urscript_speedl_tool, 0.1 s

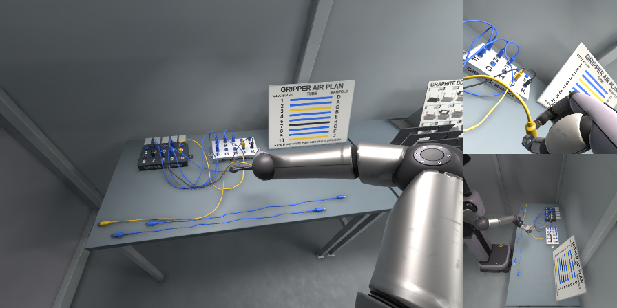R 92 530 439, -4 99 17, 25 -15 96, 4, tips 13 28 104, 13 51 105, 6 37 54, -9 36 48. Base. Camera 678, 0 72 70, 100 0 0

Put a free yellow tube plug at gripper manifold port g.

speedl(in_tool([-0.009, -0.014, -0.012, 0.00, 0.00, 0.00]), a=5)
rq_move(255)
set_thumb([0.000, 0.000, 0.000])
set_index([0.000, 0.000, 0.000])
set_middle([0.000, 0.000, 0.000])
set_ring([0.000, 0.000, 0.000])
set_base([0.068, 0.028, 0.00])
